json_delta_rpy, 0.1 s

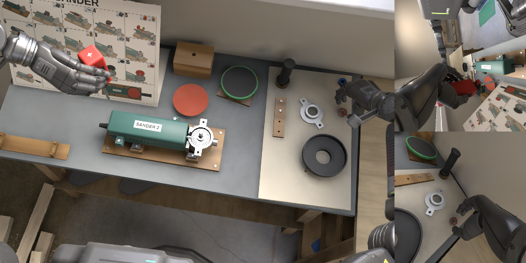R 626 -418 47, 0 0 -100, 87 50 0, 36, tips 15 21 124, 24 72 125, 6 73 126, -10 40 66, -21 39 60. L 496 207 283, 53 -49 -69, 69 72 2, 36, tips 15 -21 124, 22 -72 126, 4 -72 126, -12 -72 121, -27 -88 110. Base. Camera 72 -94 1143, 36 5 -93, 16 -99 0

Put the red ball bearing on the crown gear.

{"right": {"position": {"x": 0.0, "y": -0.2, "z": -7.4}}, "left": {"grip": 0.21}}
